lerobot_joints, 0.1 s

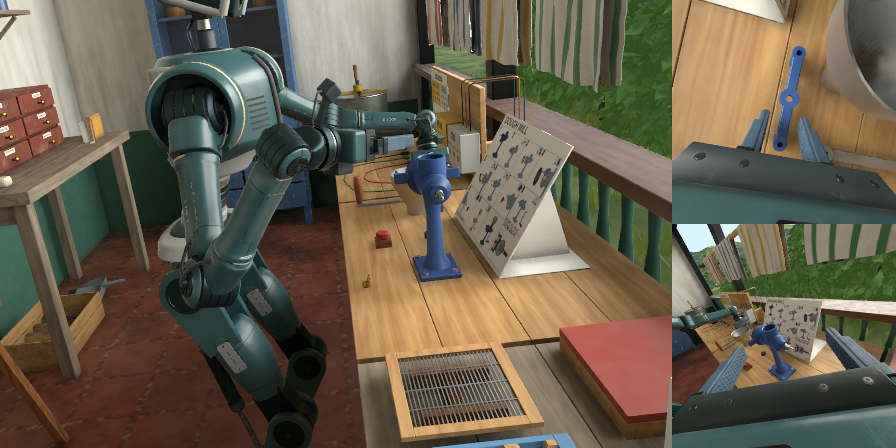R joints 4 31 45 122 -74 89 -36, 380 -324 356, 60 79 -14, 80 -60 1, 110. L joints 42 50 -37 54 -95 84 -94, 505 428 35, 5 -42 -90, -99 -12 0, 40. Torso joints 439. Base. Camera 418 -1310 560, -11 94 -33, 99 8 -11
{"right_j1.pos": 4.3, "right_j2.pos": 30.7, "right_j3.pos": 44.7, "right_j4.pos": 121.8, "right_j5.pos": -74.0, "right_j6.pos": 89.0, "right_j7.pos": -36.1, "right_grip.pos": 100, "left_j1.pos": 42.4, "left_j2.pos": 49.7, "left_j3.pos": -36.8, "left_j4.pos": 53.6, "left_j5.pos": -95.2, "left_j6.pos": 84.4, "left_j7.pos": -94.2, "left_grip.pos": 37, "t1.pos": 438.6, "forward.pos": 0.0, "left.pos": 0.0, "turn_left.pos": 0.0}

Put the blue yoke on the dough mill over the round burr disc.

{"right_j1.pos": 4.3, "right_j2.pos": 30.7, "right_j3.pos": 44.7, "right_j4.pos": 121.8, "right_j5.pos": -74.0, "right_j6.pos": 89.0, "right_j7.pos": -36.1, "right_grip.pos": 100, "left_j1.pos": 42.4, "left_j2.pos": 49.7, "left_j3.pos": -36.8, "left_j4.pos": 53.6, "left_j5.pos": -95.2, "left_j6.pos": 84.3, "left_j7.pos": -94.2, "left_grip.pos": 6, "t1.pos": 438.6, "forward.pos": -0.1, "left.pos": 0.0, "turn_left.pos": 0.0}
